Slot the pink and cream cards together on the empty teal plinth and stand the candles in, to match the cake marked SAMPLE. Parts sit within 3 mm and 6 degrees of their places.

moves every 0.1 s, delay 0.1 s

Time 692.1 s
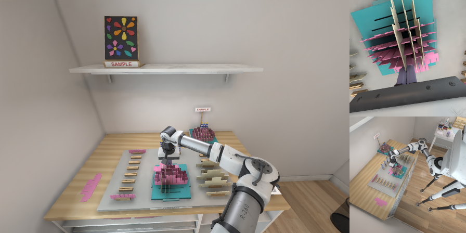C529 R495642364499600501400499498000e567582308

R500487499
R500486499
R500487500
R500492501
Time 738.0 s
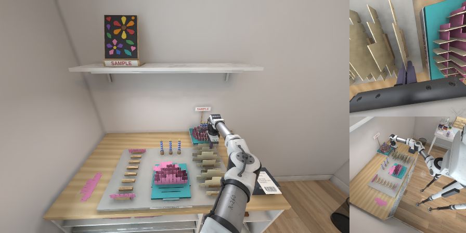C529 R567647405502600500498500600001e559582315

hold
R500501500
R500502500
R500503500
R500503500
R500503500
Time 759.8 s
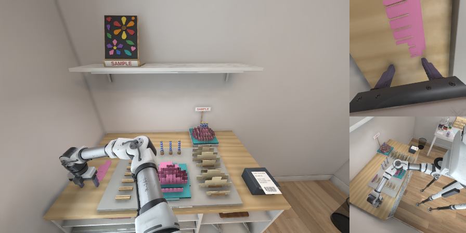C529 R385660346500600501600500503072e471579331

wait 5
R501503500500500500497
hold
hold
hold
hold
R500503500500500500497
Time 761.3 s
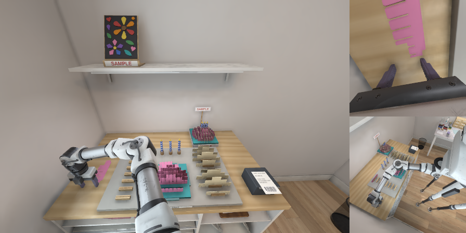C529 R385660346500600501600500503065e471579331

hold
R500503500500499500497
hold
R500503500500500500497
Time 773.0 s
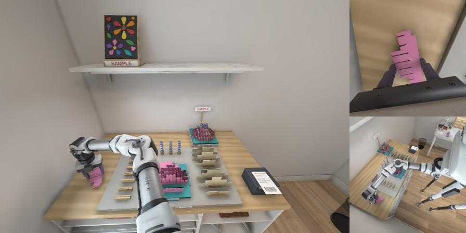C529 R388655357499600501590500544063e473578331

R498499480500487500500
R499499479500486500500
R499499479500486500500
R498499479500486500500
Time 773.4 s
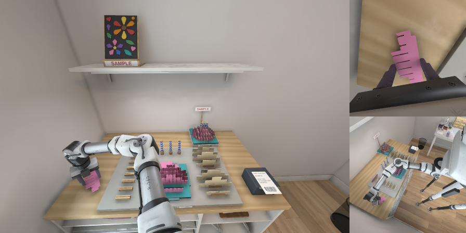C529 R387654349499600501580500560063e474577331

R498500479499486500500
R499500478499486500500
R500499478500487500500
R499499479500487500500
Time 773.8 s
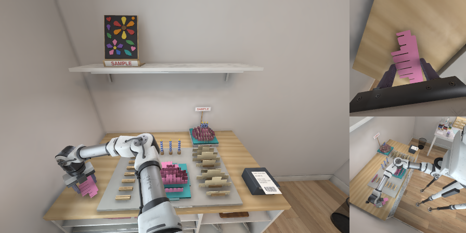C529 R386654340498600501566501575063e475576332

R499499479500486500500
R500500479500486500500
R501501480500486500500
R501502481500487500500
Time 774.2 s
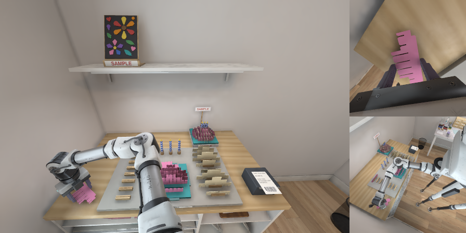C529 R386653332498600501550500587063e475575331

R501502482500487500500
R502503483500486500500
R503503484500486500500
R503504485500486500500
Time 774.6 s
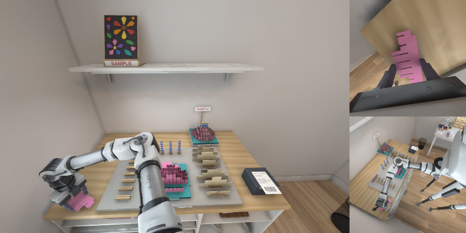C529 R386654324498600501531500595063e475575332

R503505486500486501500
R503506487500487501500
R503506487500488500500
R503505489500489500500
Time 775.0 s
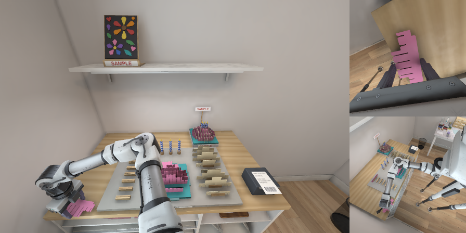C529 R388656318497600501512500599063e476576332

R502504492500491500500
R502502496500494500500
R501501496500496500500
hold
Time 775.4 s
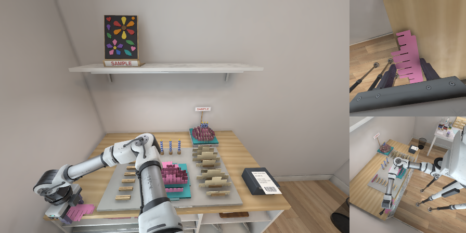C529 R388658315497600501499499600063e475576332

hold
hold
R500502500
R500504500499500499500
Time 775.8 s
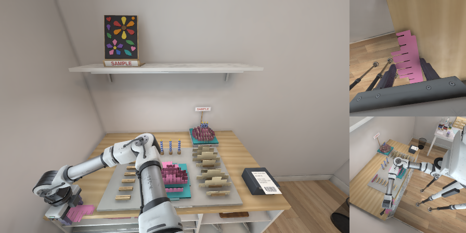C529 R389658314497600501497499600063e476576332

R500505500
hold
R500502500
hold
R500502500
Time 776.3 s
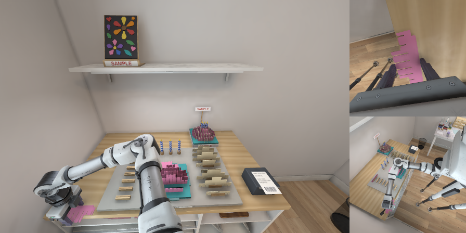C529 R388660314498600500497500600063e475577332

hold
hold
R500501500
hold
hold
hold
hold
R500500500500500500510
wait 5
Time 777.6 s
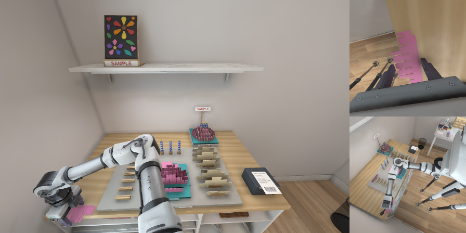C529 R389660314498600500497500600073e475577332

hold
R500501500
R500500500
R500498500
R500495500
R500491500
R500487500
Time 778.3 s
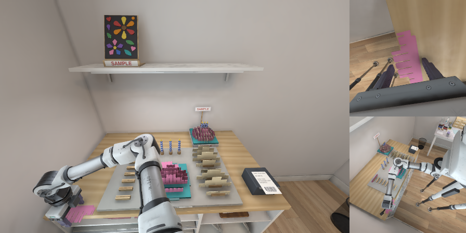C529 R389659314498600500497500600073e475577332

R500484500
R500481500
R500479500
R500480500
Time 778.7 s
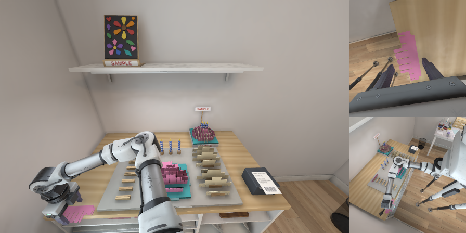C529 R389652314498600500497500600073e476573332

R500483500
R500489500
R500495500
hold
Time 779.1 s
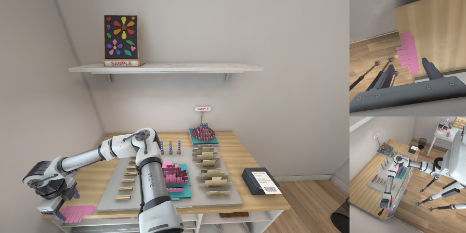C529 R389645314498600500497500600073e477570332

R500500500
hold
B498497500
B494490500
B490482500
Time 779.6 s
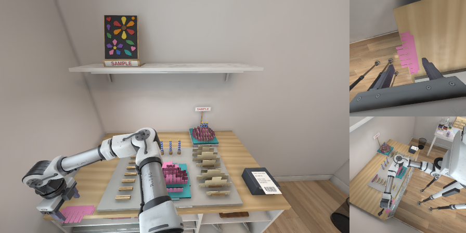C529 R389645314498600500497500600073e477570331

B488478500
B489481500
B494489500
hold
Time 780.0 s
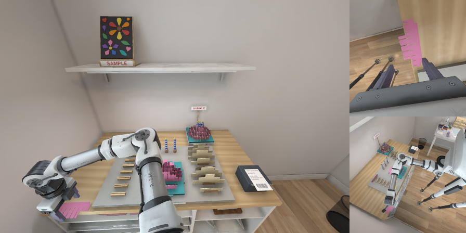C529 R388645314498600500497500600073e476570332

hold
hold
hold
hold
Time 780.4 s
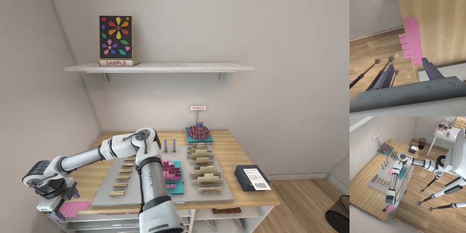C529 R389645314498600500497500600073e477570331

R500500500
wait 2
R500499500501500500460
R499499500503500500460
R499497500507500500460
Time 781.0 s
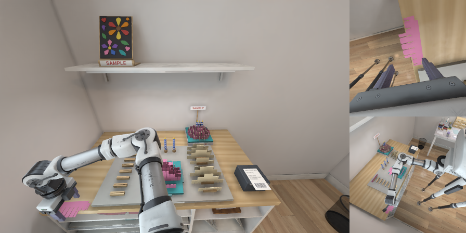C529 R389645314498600500497499600073e477569331

R498495500510500500500
R498493499513500501500
R497492500515500501460
R497491500516500500468
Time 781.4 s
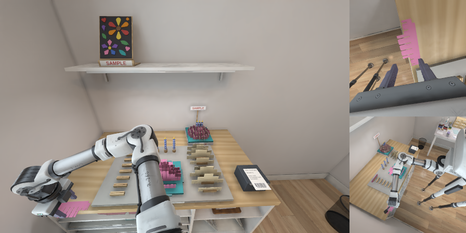C529 R388643314498599514497486599048e474565330

R497491500517501500500
R497491500517501501500
R497491500518500501500
R497491500518500500500
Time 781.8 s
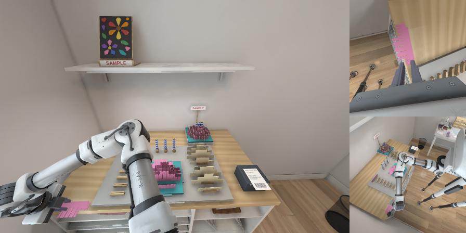C529 R387639314497593537498463593016e467557326

R497492499517500500500e480497489
R497493499517500500500e481506492
R497494499517500500500e480505490
R497493499518501500500
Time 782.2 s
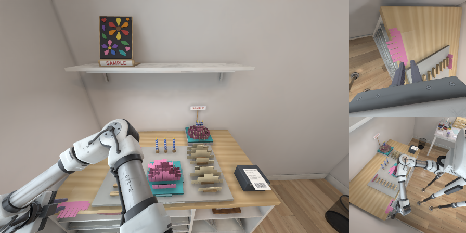C529 R385636314497581559499441581016e460555321

R496493499518501501500
R496494498518500501500
R497496499517500500500
R497497498517500500500
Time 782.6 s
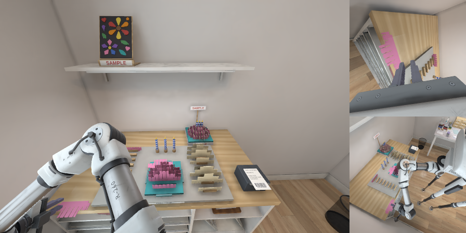C529 R384633313497563578500422563016e450554315

R497497498517500501500e476499479
R497498497517500501500
R497497498518501500500
R497499497518501500500
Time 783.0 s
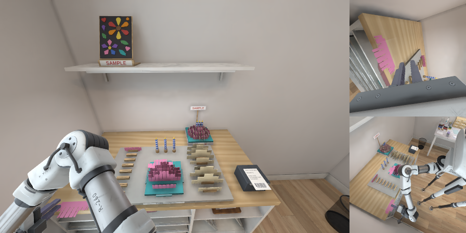C529 R382632312496542591501409542016e441555307

R497499497517500500500
R497499496517500501500e480509479
R497499496516500501500e478502471
R497499497514500500500e479498468
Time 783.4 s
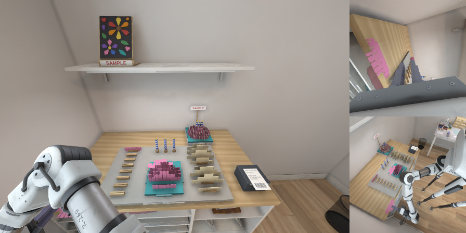C529 R381631311497518598501402518016e432560299

R498498498512500500500e483497471
R499499498508500500500e488499479
R499499499504500500500
R499500500502501500500
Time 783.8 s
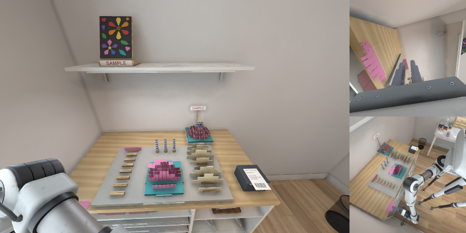C529 R380631310497501600501400501016e424559287

R500500500
R500500499500500500500
hold
R500502500
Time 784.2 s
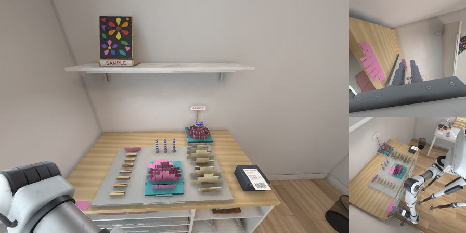C529 R380631309498499600501400499016e424560286

R500509500e497505497
R499517499
R499524498
R499527498
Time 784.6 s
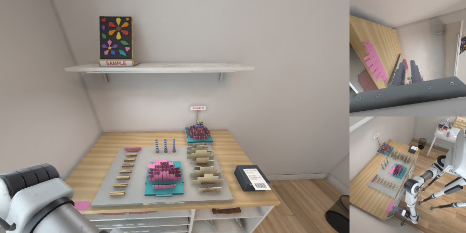C529 R380634309497499600501400499016e422562285

R499526498
R499522498499499500500
R500513499
hold
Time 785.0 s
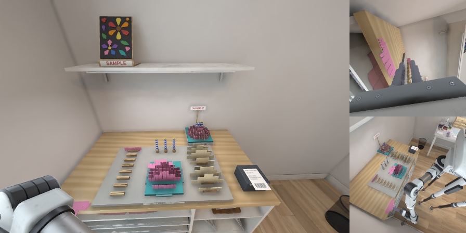C529 R380645308497499600501400499016e420571284

hold
hold
R499501499
R499503499
R500507498
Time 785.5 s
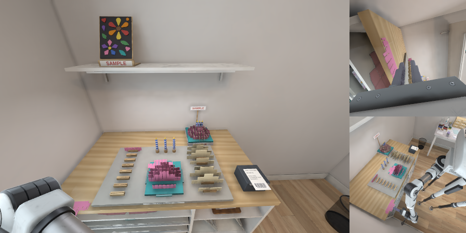C529 R380646308497500600501400500016e420572284

R500510498e499511500
R500514497e500515502
R500518497499500500500
R500521497
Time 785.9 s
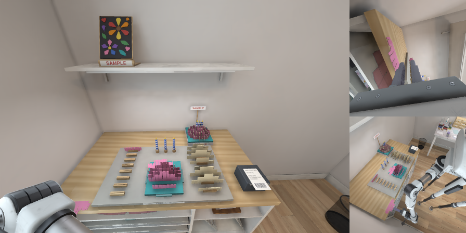C529 R379650307497500600501400500016e420576284

R499521498
R500516501e500516500
R500510505e502511504
R501504506e502507505
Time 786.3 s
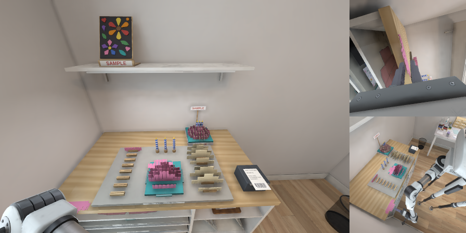C529 R379658307497501600501400501016e419583283

R500501505
R500500502500500500500
hold
hold
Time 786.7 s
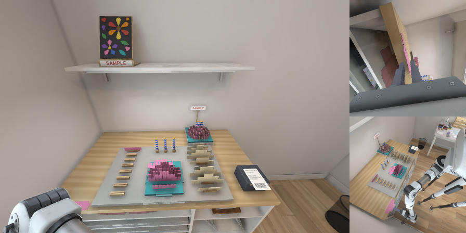C529 R379659309497501600501400501016e420585284

hold
R500500501
R500500504
R500500506
R500500506
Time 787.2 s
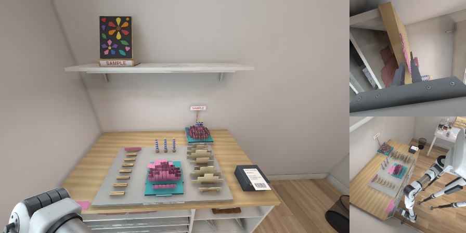C529 R379659310497500600501400500016e420585285

R500500506
R499500506
R499500506e503503506
R500500506
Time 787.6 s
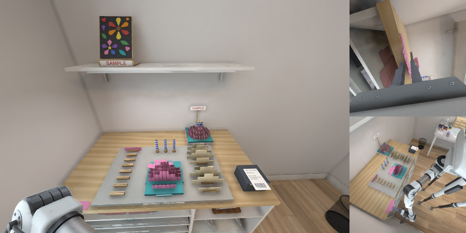C529 R379659312497500600501400501016e421584286

R501501505
hold
hold
R500500500500500500484
hold
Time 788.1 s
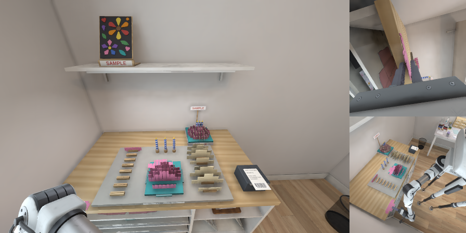C529 R379659314497500600501400500016e422585288

hold
hold
hold
hold
hold
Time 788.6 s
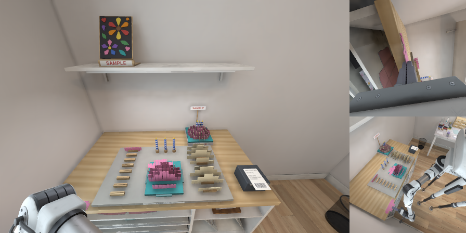C529 R379659314497500600501400500000e422585288

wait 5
R499496499
R499490498
R500481496499500500500
R502473495497500500500
R504465494491501500500
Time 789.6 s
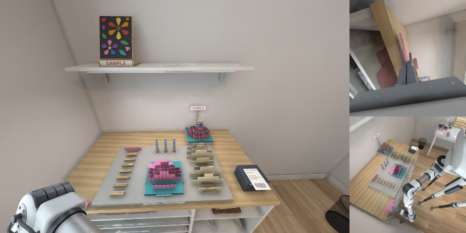C529 R379655313497501600501400501000e422581288

R507460494484501499500
R510461496479500499500
R512466498478500499500
R514472501478500499500
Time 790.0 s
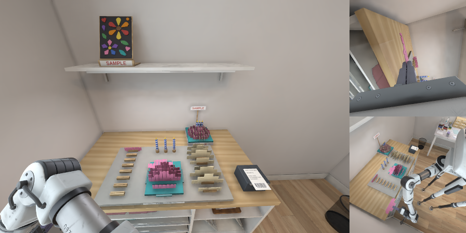C529 R382640310497521598501402521000e429562296

R516478503479500499500e541468530
R519483507481501499500e544482534
R522487509482501499500e546488533
R525490511483500499500e549495534
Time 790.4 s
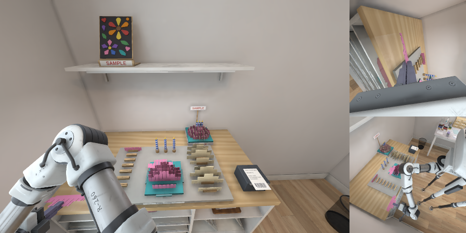C529 R388630312497549587499413549000e446548308

R528492512483500500500e553499533
R531493513482500500500e559508534
R534493513481500499500e564509530
R538492513481500499500e569514527
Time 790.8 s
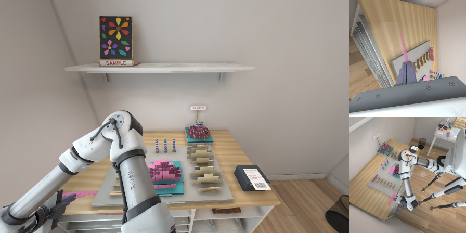C529 R400626316497570572499428570000e468548322

R541490513480500499500e572518522
R544489512480500499500e575516515
R547489512480501499500
R549490512480501499500
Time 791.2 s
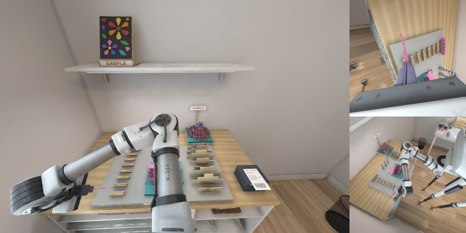C529 R417622322498587549498451587000e498554331

R550490512480500499500
R550491513482500499500
R550493514484500499500e559507483
R549496515486500499500
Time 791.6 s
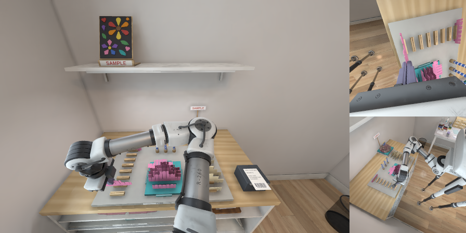C529 R438617326499597523498477597000e527558329

R548499516489500499500
R547503516491500499500
R547506517493500499500
R547509516495500499500
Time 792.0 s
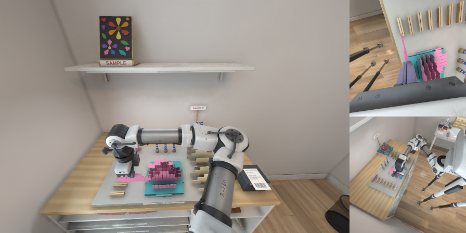C529 R458617333499600506497494600000e548563320

R548512515
R548516513499500500500
R546519511
R535521509
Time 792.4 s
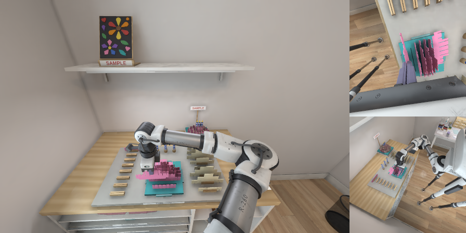C529 R478622339500600501497499600000e564568310

R522522508
R510518506
R504512503
R501506502
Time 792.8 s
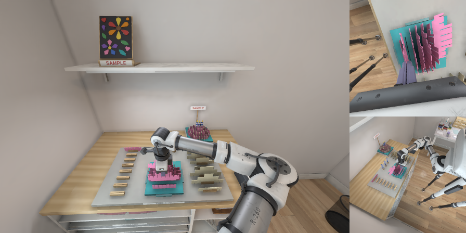C529 R489630342500600501497499600000e571573303

hold
R500500500
hold
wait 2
R499506501500501499500
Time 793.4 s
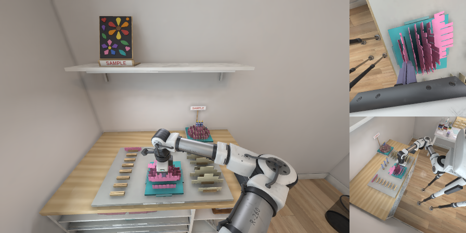C529 R489632343500600501497499600000e571574303

R499512501499501498500
R499515502
R499514501499500498500
R499509501
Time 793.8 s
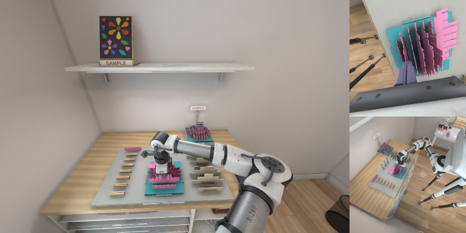C529 R489637343502600500498500600000e570575304

hold
R500500500
hold
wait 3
R500502500
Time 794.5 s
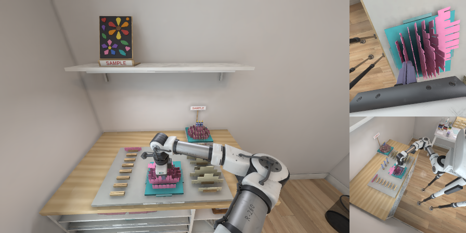C529 R489638343503600500498500600000e569576305

R500504501
R500505501
R500505500
R500506499500500501500
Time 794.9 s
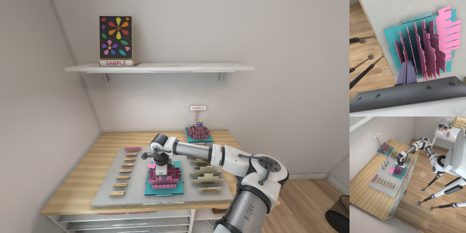C529 R489640343503600500498500600000e569576305

R501506499500500502500
R501506500500500502500
R501504500
hold
